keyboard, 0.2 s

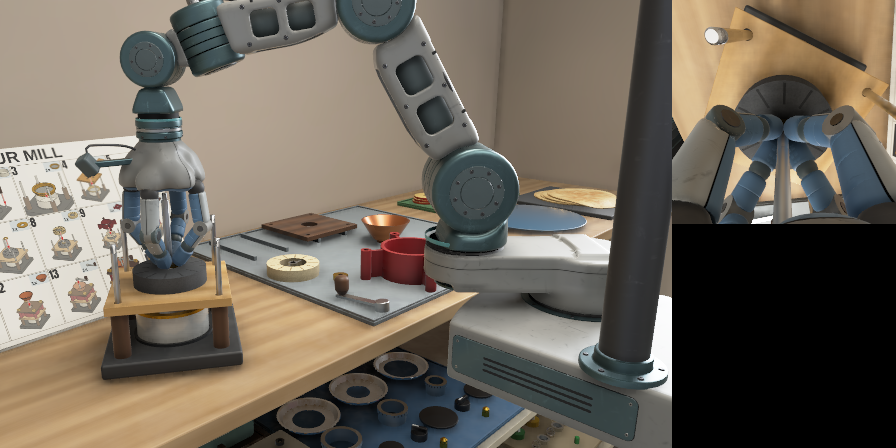R -233 258 811, 0 100 0, 13 0 99, 9, tips 0 -14 157, 13 0 156, 0 13 156, -15 0 157. Base. Camera 397, 0 26 97, 100 0 0

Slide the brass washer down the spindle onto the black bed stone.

> z14 thumb 0 -10 2 index 13 0 2 middle 0 13 3 ring -12 0 3
